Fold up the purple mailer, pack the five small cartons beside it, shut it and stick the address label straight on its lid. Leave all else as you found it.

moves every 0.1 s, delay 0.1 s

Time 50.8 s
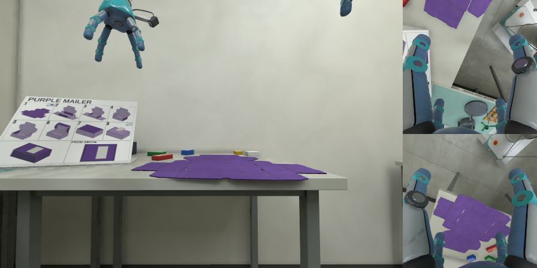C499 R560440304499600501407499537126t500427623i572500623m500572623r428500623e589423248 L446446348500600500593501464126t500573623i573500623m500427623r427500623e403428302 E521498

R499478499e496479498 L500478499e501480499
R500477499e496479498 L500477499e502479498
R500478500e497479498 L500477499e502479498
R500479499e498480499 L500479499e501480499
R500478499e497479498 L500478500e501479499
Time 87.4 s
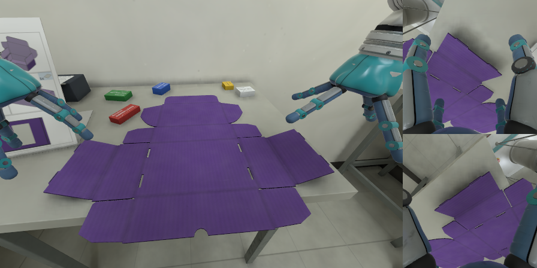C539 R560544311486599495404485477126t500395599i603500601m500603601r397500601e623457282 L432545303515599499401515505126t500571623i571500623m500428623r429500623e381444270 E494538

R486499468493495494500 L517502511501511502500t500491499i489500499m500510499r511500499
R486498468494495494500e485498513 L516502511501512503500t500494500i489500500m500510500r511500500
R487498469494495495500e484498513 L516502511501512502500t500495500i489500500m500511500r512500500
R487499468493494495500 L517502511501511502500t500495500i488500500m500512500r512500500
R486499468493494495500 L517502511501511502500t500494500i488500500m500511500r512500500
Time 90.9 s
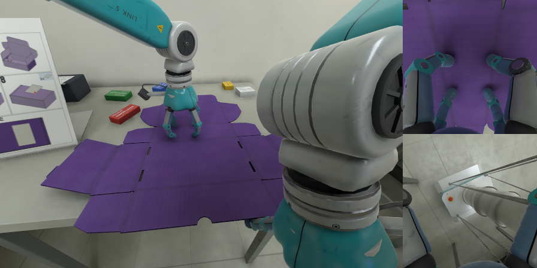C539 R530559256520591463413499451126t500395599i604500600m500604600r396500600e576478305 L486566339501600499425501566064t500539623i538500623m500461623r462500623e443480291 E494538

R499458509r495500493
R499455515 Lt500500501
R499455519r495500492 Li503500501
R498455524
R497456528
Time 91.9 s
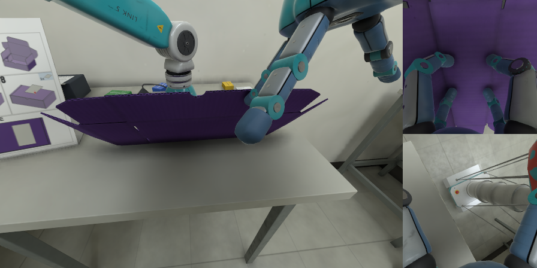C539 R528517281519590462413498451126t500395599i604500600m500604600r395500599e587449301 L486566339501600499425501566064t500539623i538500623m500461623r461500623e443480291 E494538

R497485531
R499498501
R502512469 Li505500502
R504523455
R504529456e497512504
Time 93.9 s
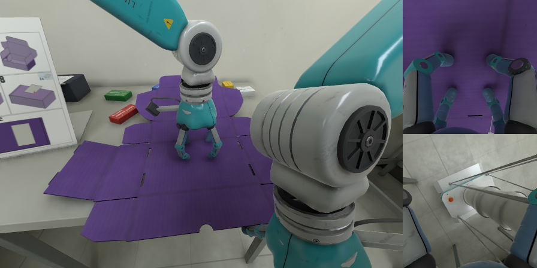C539 R530568256519590462413499451126t500395599i604500600m500604600r396500601e575483304 L496566319501600499424502566064t500539623i539500623m500462623r461500623e443471291 E494538

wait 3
Li500500501m500499500
hold
R501499501
hold
hold
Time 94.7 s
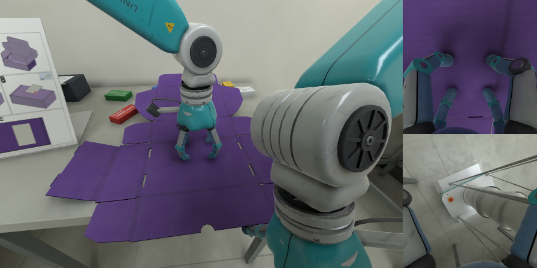C539 R530568256519591462413499451126t500395599i604500600m500604600r396500601e575483305 L496566319501600499424501565064t500539623i539500623m500461623r461500623e443472291 E494538

Rr498500497
hold
R503499503500499500500
R509499508500496500500r498500497
R511492509501495501500 Lt500501500
R507480506502496502500r496500495
R505473506505495503500r495500493 Li500500502
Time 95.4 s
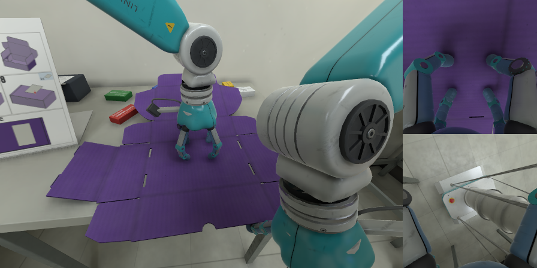C539 R533567258521591463415498447126t500395599i604500600m500604600r399500603e578481305 L496566319501600499424501565064t500539623i538500623m500461623r461500623e443472291 E494538

R506473511509492506500r493500491 Li501500502
R506477519511490508500r492500490
R505480529511490509500r490500487 Lt500499500i505500502
R502486536511491509500r488500484 Li507500502
R501494540511491510500r487500483 L500504497i509500502
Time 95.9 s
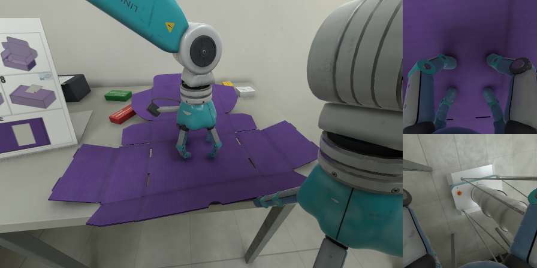C539 R537555266516596478424498435126t500395599i604500600m500604600r402500607e585468304 L496566320501600499425501566065t500539623i533500623m500461623r461500623e443472291 E494538

R501503540510491509500r487500482e520490495 Li510500502
R501510538509491509500r487500482e517496495 Li511500502
R500515534507493508500r488500483 Li512500501
R499517527506494506500r490500485 Li511500501
R499507514503498503500r490500484
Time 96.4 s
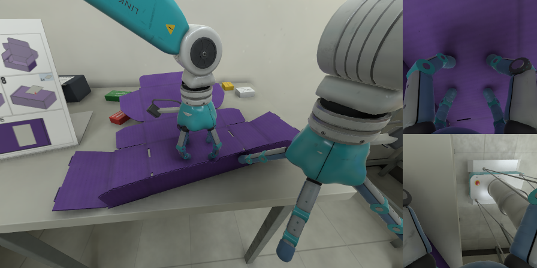C539 R538559285503600495436498423126t500395599i604500600m500604600r396500600e594464302 L496566320501600499425501566065t500539623i535500623m500461623r461500623e443472291 E494538

R499491492499504498500 Li511500501
R499481476496507494500r490500484
R498480469494508493500r490500484 Lt500499500i511500501
R497484466493509493500r490500484
R498488463493509493500 Li510500502
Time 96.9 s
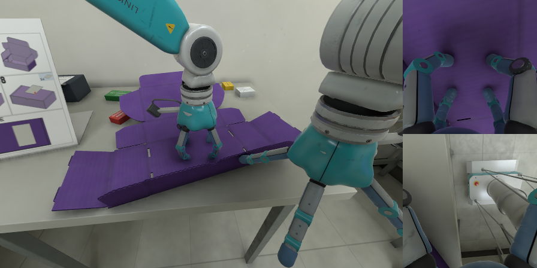C539 R538556280506599492433498426126t500395599i604500600m500604600r395500599e592463302 L496566319501600499424501565065t500539623i539500623m500461623r461500623e443472291 E494538

R501489471495505495500r490500484
R507488485500497500500r496500495
R513487502504491505500r499500498 Lt500498500i508500502
R517487516506487508500r499500499
R518488529505486507500
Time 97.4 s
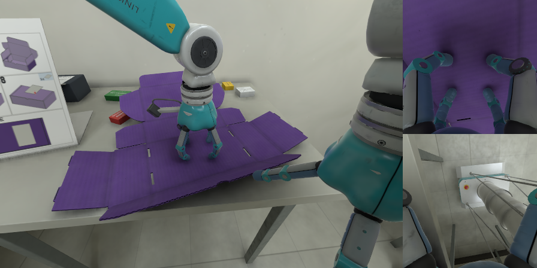C539 R540549270510599488431498427126t500395599i604500600m500604600r396500600e592461302 L497566319501600499425501566064t500539623i540500623m500461623r461500623e443472291 E494538

R518491540503488503500
R518493548501489501500
R518494550500490500500e518485487
R518494550500490500500e512489490 Lt500501500i508500502
R518494550501490500500e510494492
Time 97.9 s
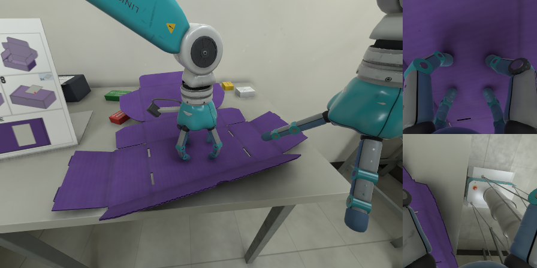C539 R550545291505600495449498414126t500395599i604500600m500604600r396500600e607451294 L496566319501600499425501566063t500538623i540500623m500461623r461500623e443472291 E494538

R517495550501490500500e505498496 Li507500502
R515496551500490500500
R512496552500490500500
R510498551500490500500
R508499551500491501500 L503497495503499499500t500498500i498500500m500503500r503500500
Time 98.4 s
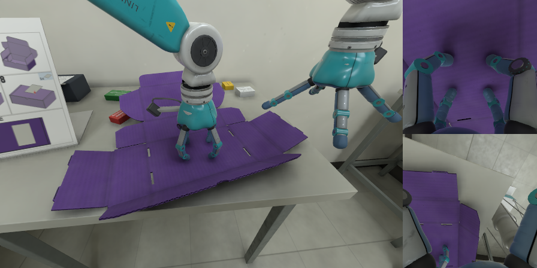C539 R558543319505600496465498406126t500395599i604500600m500604600r396500600e609451292 L496566319501600499425501566064t500539623i539500623m500461623r461500623e443472291 E494538

R506500553500491501500e485512511 L509485490508497500500t500493498i490500498m500510498r510500498
R504500541500493501500e485510510 L511481490509496500500t500488497i482500495m500517496r517500496e505477499
R502498518 L506487494t500501501i499500500m500499501r499500501e494498501
Lt500505502m500494502r494500502e485520503
Li509500502r491500502e480530502
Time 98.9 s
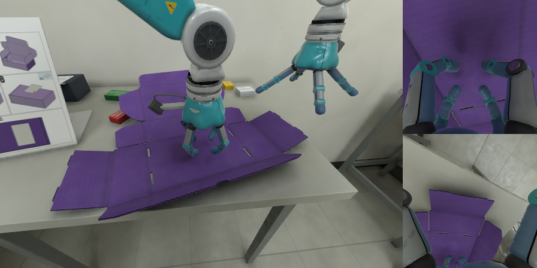C539 R562543341504600495478496403126t500395599i604500600m500604600r396500600e603456297 L500561316500600508422496563045t500531622i528500621m500472621r472500621e443466291 E494538

Lt500502500e481533500
R501499499501500500500 Li502500500e485532498
R500499499 Le488533496
Le490535494
R500499500 L500500499t500498500i498500500m500502500r502500500e492535492
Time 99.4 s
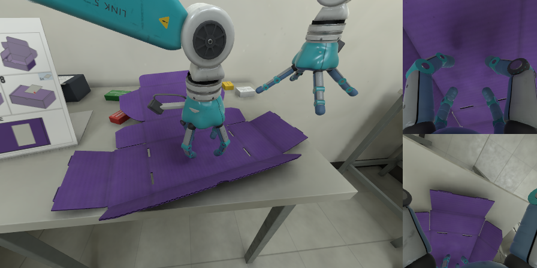C539 R562543341504600496478497403126t500395599i604500600m500604600r396500600e603456297 L500561316501600507422496563059t500537623i537500623m500464623r463500623e435483291 E494538

R502499516500497500500 L506498490506500501500t500497499i495500499m500505499r505500499e498522494
R504499537500494500500 L515495477513500502500t500499500i499500500m500501500r501500500e506507498
R505500548500492501500 L519500474515500502500t500498499i497500499m500504499r503500499
R506501551500492501500 L517508477514500502500t500490498i486500496m500514496r514500496
R505511542500493501500 L511512485509500501500t500497500i496500499m500505499r504500499
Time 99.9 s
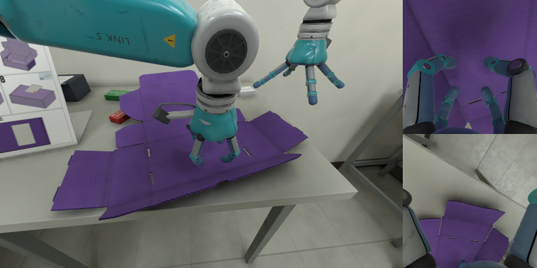C539 R563543354504600496485497401126t500395599i604500600m500604600r396500600e597461300 L504560310499598522422485561054t500535623i534500623m500467623r466500623e435492289 E494538

R503527529500495500500 L504512492t500490498i486500496m500514496r514500496
R502528516501497500500 L500509498t500503501i505500502m500493502r495500502
R501514506501499500500 L500504499m500490503
Lm500486504
Lt500502501i509500503m500485504
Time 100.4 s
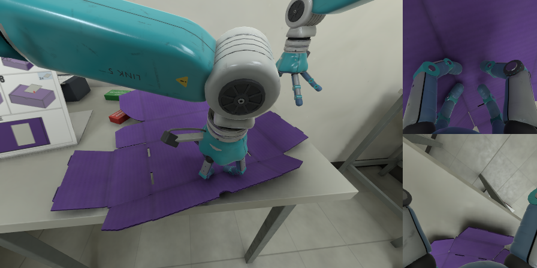C539 R565553368503600496493496400126t500395599i604500600m500604600r396500600e583476304 L507565306498596530422480560039t500529622i525500621m500477621r472500622e438495287 E494538

Li509500503m500485504
R500499500 Li509500503m500484503
R502501499500498499500 L494494500499499500500i510500503m500483503
R505504499501495498500 L483482503497497500500i511500503m500482503
R507506499501494497500 L470480508494495499500i505500501m500487501
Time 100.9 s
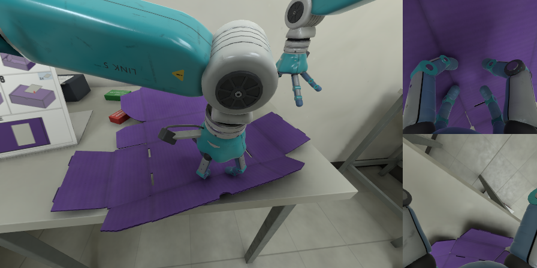C539 R565553368504600496495497400126t500395599i604500600m500604600r396500600e582476304 L505563306498596528421481559054t500531623i533500624m500465624r469500623e437494288 E494538

R508507499501493496500 L458488511491494498500i498500499m500503499
R508508498501494496500 L452496512490493497500i496500499m500509499
R507509498501494497500 L452498513490493497500i496500499
R508509497501494497500e500502501 L452498513490493498500m500506499
R507510497500494497500 L451499513489492498500
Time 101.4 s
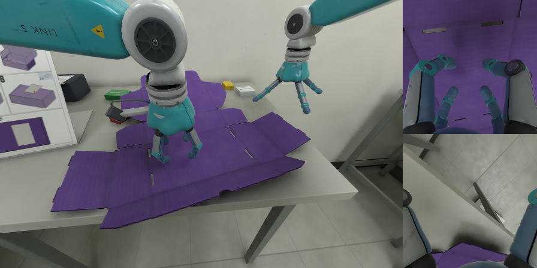C539 R570559368511599499507498400126t500395599i604500600m500604600r396500600e583478304 L483559313499599512414493551052t500531623i533500623m500466624r469500623e417491288 E494538

R505509497500496498500 L458506511491493498500
R503510495 L470516508494496498500
R503510495 L483518504496498499500
R503510495 L493514501
R502507493 L499508499
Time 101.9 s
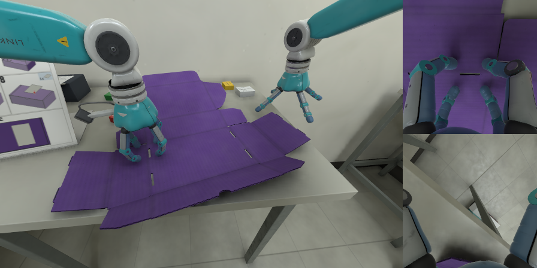C539 R572565366514599499511498401126t500395599i604500600m500604600r396500600e584481303 L466565317502600499410502544050t500531623i532500623m500468623r469500623e403494284 E494538

R503502490 L501504499
R505500489
R504499490 L500503499500501500500
R505498488 L500503499500503500500
R507498484 L500503499500506500500
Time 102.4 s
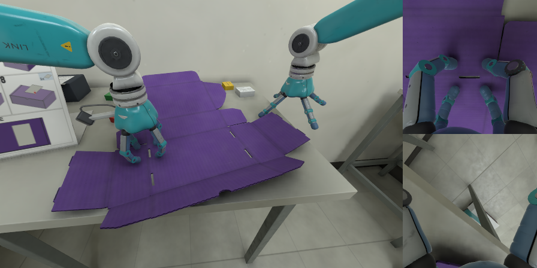C539 R574567361514599500511498401126t500395599i604500600m500604600r396500600e589479303 L466566317501600499410501544050t500531623i532500623m500468623r469500623e404494284 E494538

R509498479500501500500e520486495 L501503499500508499500t500501501
R510499475e521483493 L501503499500508499500
R510499473500501500500 L500503499500509499500i500500501r499500501
R510499472500501500500 L500503499500509500500
R508499473500501500500 L501503499500509500500
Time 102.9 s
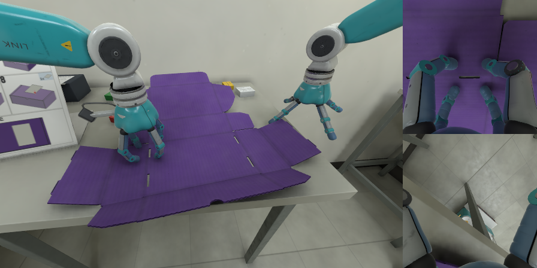C539 R579566349514599500510499400126t500395599i604500600m500604600r396500600e600472299 L466566317501600499417501556050t500531623i532500623m500468623r468500623e404494284 E494538

R506499476500501500500r498500497 L501504499500508499500
R504499482 L500504499500506499500
R503499489 L500504499500504499500
R502499494 Lt500502500
Rr497500496
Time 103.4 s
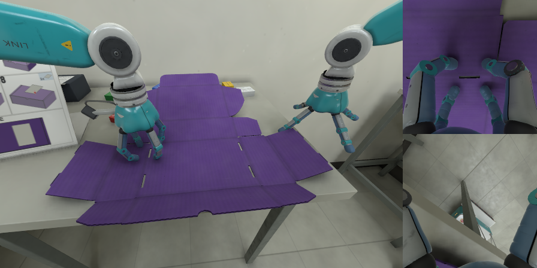C539 R581566339514599500509499400126t500395599i604500600m500604600r396500601e608468295 L466566318501600499424501565050t500531623i532500623m500468623r469500623e404493284 E494538

Lr499500500
Rr496500495
hold
R499498504500501501500 L506495496501500500500
R498497510500502501500r496500494 L516481493503499500500
R496497515500502501500r498500497 L530477490507499500500t500499500
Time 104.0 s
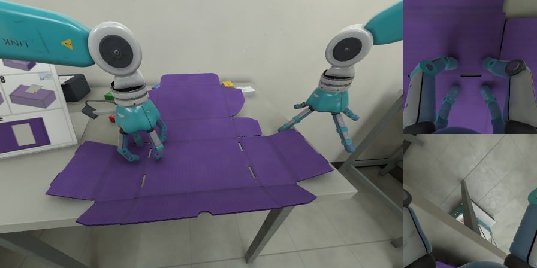C539 R581566340513599500507499400126t500395599i604500600m500604600r396500600e608468295 L468564316501600500424501565051t500533623i532500624m500468623r468500623e405493284 E494538

R496497516500502502500r499500498 L541485486509499501500t500499500e524493509
R493497516500503502500r499500499 L547494484510500501500
R491498517500504502500 L550496485511500501500
R488498518500504502500 L548497485511500501500
R488498518500504502500e481509509 L548497484511500501500
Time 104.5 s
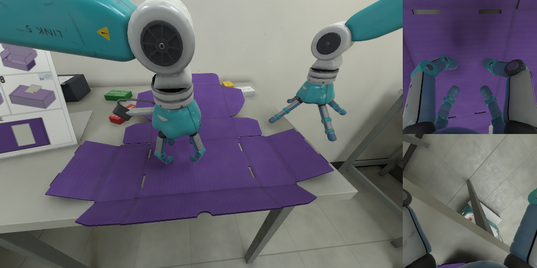C539 R577566349510599498502498400126t500395599i604500600m500604600r396500601e603471298 L490559310500599517424489563050t500532623i532500624m500468623r468500623e419491288 E494538

R487498518500503502500e480508508 L542503486509500501500
R487498518500503502500 L532511489507500500500
R487498518500504502500 L519515494504500500500
R488498518500504502500 L507512497502500500500
R488498517500504502500 L501510499
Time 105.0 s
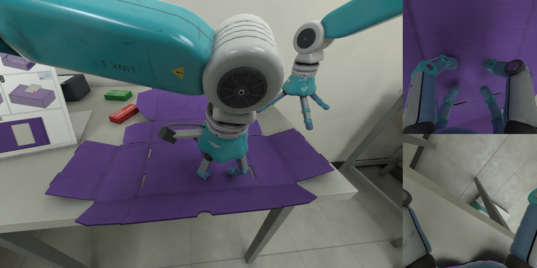C539 R571565359506600497495497400126t500395599i604500600m500604600r396500600e592477302 L507563305498596530424480561050t500532623i532500624m500468623r468500623e437494288 E494538

R488498518500504502500 L500509499
R491499514 L500510499
Li502500501m500499501
L499509500i504500502
Lm500498502
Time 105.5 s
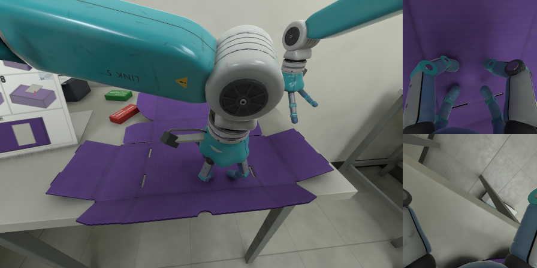C539 R566565366503600496491497400126t500395599i604500600m500604600r396500600e582483304 L508565305499596530424480561049t500532623i529500621m500470621r468500623e438496287 E494538

R500499500 Li505500503m500497503
R490500499500501501500 Li506500503
R476501496500501503500 Lm500496503
R469497489501500505500 Li507500504
R472491482502499506500e517479500 Li508500504m500495504
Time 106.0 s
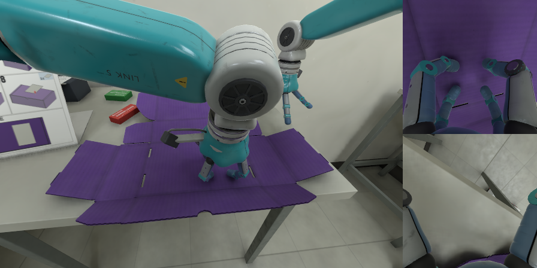C539 R559565365501600497490497401126t500395599i604500600m500604600r396500600e581483304 L508564305499596529424480562048t500532623i529500621m500471622r468500623e438496287 E494538

R475487478502497508500 Li509500504m500494504
R475486477501495511500
R479483477500492512500r497500497 Li510500504m500493503
R487479476500490510500r497500496 Li511500504m500492503
R495478473500490505500r497500496 Li512500504
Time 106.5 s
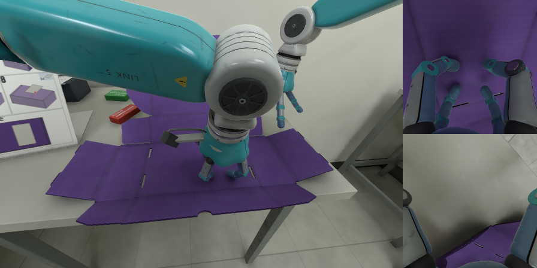C539 R547558353484599499500499400126t500395599i604500600m500604600r397500601e592474302 L508564305499596529424480562048t500532623i528500622m500471623r468500623e438496287 E494538

R501478471500492500500r496500495e519477493 Lm500491503
R504481469500495495500e513473493 Li513500504
R505485466500498491500r497500495 Li514500504m500490503
R506496467500499490500 Li515500503
R505510470500499490500 Lm500489503
